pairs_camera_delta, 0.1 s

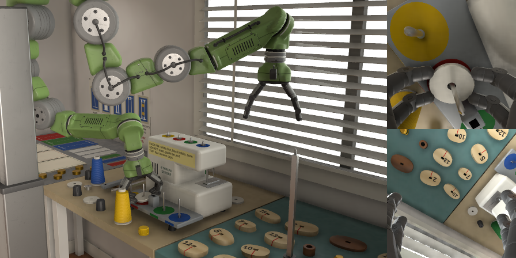R 226 -43 1304, -1 97 22, -98 -5 18, 126, tips 18 -74 147, 18 74 147, -18 74 147, -18 -74 147. L -166 229 1512, 14 93 34, 96 -21 18, 43, tips 18 30 132, 18 -29 132, -18 -30 133, -18 30 133. Base. Camera 606, 1 -98 -22

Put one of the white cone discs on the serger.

R: position x=+0 y=+0 z=+0 | L: position x=+0 y=-1 z=+0 rotation rx=+0.0 ry=+0.0 rz=-0.1 grip=+4 thumb thumb_x=+0 thumb_y=+3 thumb_z=+4 index index_x=+0 index_y=-2 index_z=+0 middle middle_x=+0 middle_y=-2 middle_z=+4 ring ring_x=+0 ring_y=+2 ring_z=+4 | base forward=+0 left=+0 turn_left=+0.0
